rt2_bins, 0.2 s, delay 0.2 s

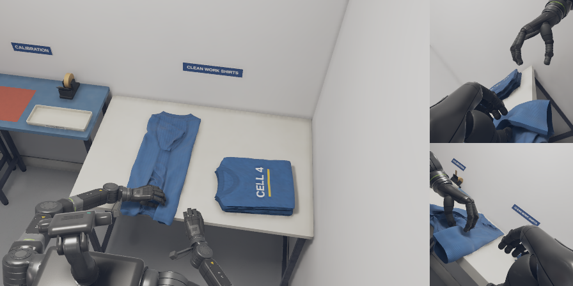R 445 -195 877, 58 22 -79, 74 28 61, 59, tips 15 10 124, 21 84 125, 4 84 125, -13 85 122, -28 87 109. L 540 -50 835, 14 -63 -76, -16 74 -65, 20, tips 15 -29 125, 21 -64 125, 4 -65 125, -12 -65 122, -27 -67 109. Base. Camera -436 -375 2444, 65 6 -76, 14 -99 4

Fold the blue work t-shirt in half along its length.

0 128 128 128 128 128 128 97 128 128 128 128 128 128 128 128 128 128 128 128 128 128 128 127 136 137 142 131 139 182 128 129 128 128 127 128 128 127 128 128 127 128 128 126 128 128 128 128
